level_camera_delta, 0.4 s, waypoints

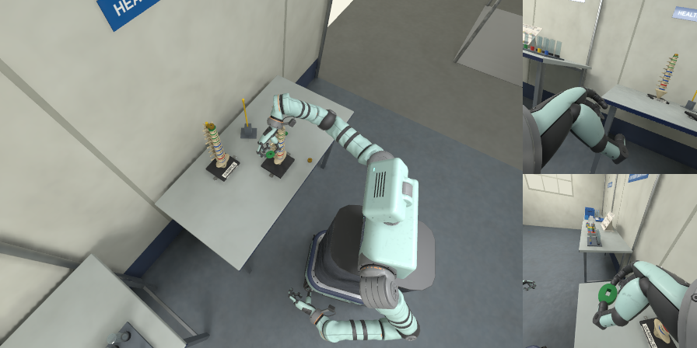R 2 906 554, 22 82 -52, -93 2 -36, 21, tips 14 16 91, 14 62 92, 5 38 53. L 118 1292 99, -12 39 91, 98 20 4, 34, tips 13 -7 93, 13 -72 93, 5 -37 62. Base. Camera 2056, -3 89 46, 100 4 0

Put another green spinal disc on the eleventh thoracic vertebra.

R499501502500500500485t501504499i501495498m500500499 L500500501500500500501t501500500i500500500m500500500 B477373577
